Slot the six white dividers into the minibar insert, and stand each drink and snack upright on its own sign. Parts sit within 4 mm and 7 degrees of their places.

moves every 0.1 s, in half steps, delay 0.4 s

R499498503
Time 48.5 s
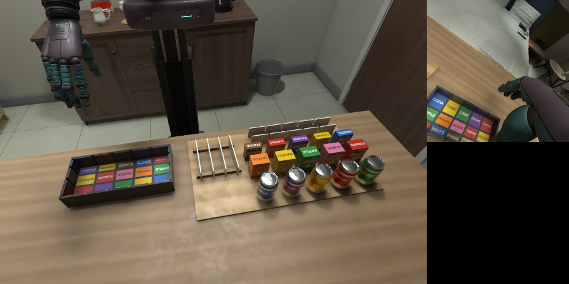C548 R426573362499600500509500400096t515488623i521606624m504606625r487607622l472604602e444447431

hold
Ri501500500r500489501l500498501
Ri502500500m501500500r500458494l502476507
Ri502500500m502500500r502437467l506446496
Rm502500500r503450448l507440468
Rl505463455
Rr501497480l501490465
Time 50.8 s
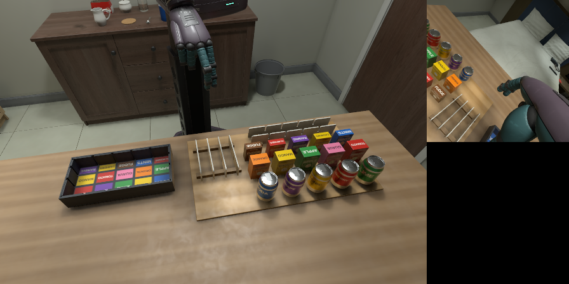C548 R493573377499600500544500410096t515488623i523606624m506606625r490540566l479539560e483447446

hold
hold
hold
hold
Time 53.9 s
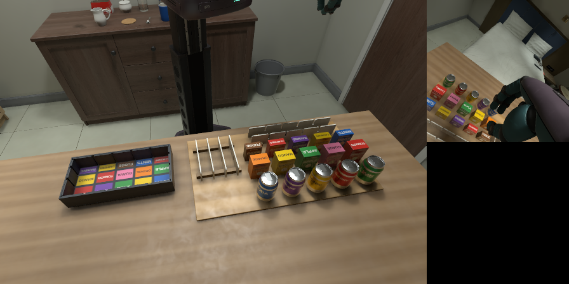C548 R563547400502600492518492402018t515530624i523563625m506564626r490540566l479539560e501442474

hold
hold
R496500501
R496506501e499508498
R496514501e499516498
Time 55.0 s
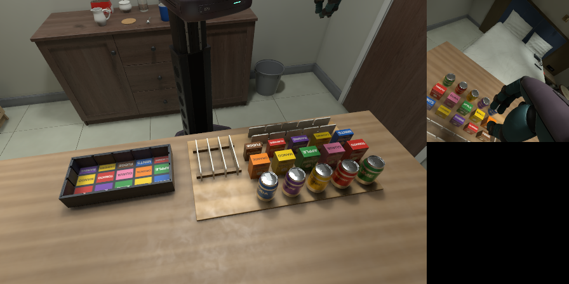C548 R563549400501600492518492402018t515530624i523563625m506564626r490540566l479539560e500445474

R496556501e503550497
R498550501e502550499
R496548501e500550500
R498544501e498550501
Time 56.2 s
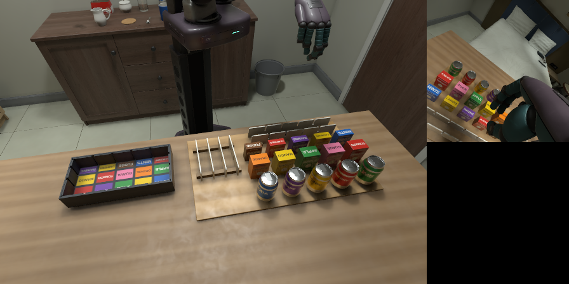C548 R563576399502600492518492402018t515530624i523563625m506564626r490540566l479539560e501471474

R496550501e500550500
R498550501e500550500
R498548501e500550500
R498546501e498550501
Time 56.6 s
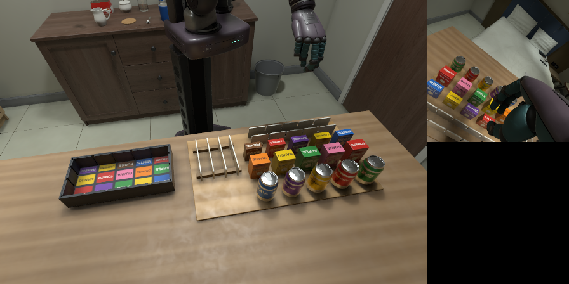C548 R563585400502600492518492402018t515530624i523563625m506564626r490540566l479539560e501479474

R496548500e500550500
R496548500e500550500
R498548501e500550500
R498548501e500550500
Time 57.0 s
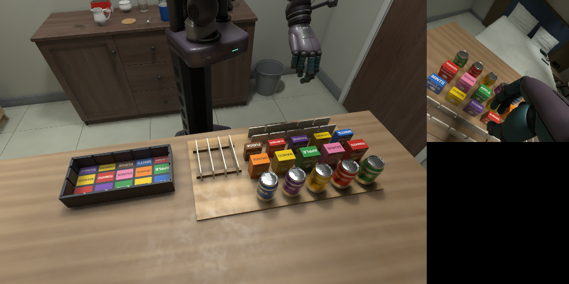C548 R563594400502600492518492402018t515530624i523563625m506564626r490540566l479539560e501488474

R498548501e500550500
R496548501e500550500
R498546501e500550500
R498546501e500550500
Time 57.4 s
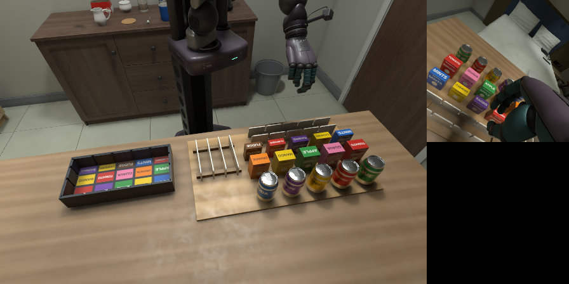C548 R563603400502600492518492402018t515530624i523563625m506564626r490540566l479539560e501497474

R498548501e500550500
R496550501e500550500
R496550501e500550500
R498546501e500550500
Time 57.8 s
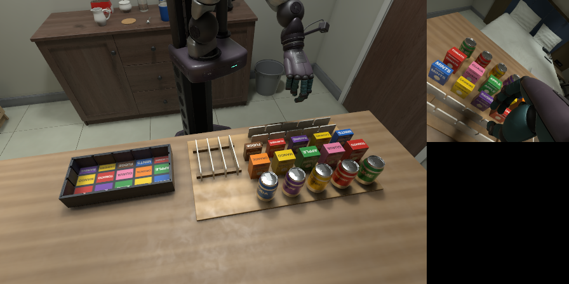C548 R563611400501600492518492402018t515530624i523563625m506564626r490540566l479539560e501506474

R497542499e496550501
R498534501e493548505
R496526501e493536505
R498516501e496522501
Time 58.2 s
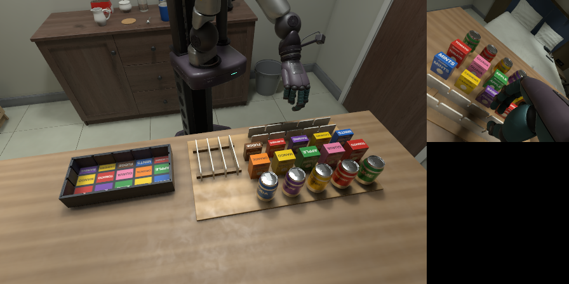C548 R563620400502600492518492402018t515530624i523563625m506564626r490540566l479539560e501515474

hold
hold
hold
R497512499
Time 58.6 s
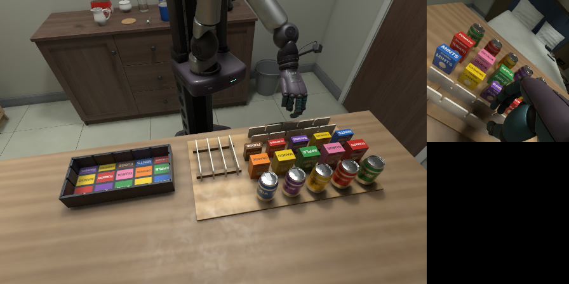C548 R563627400502600492518492402018t515530624i523563625m506564626r490540566l479539560e500523475

R499524496500502500500
R500532496
R502532495
R501520497
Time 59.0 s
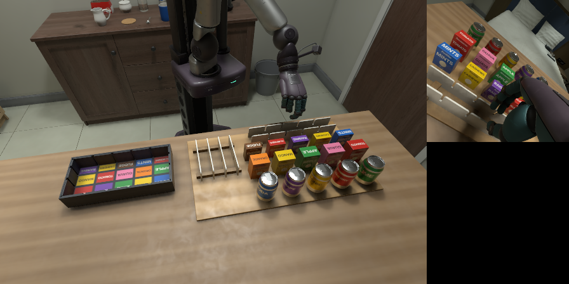C548 R563628399502600492518491402018t515530624i523563625m506564626r490540566l479539560e500524474

hold
hold
R496500501
hold
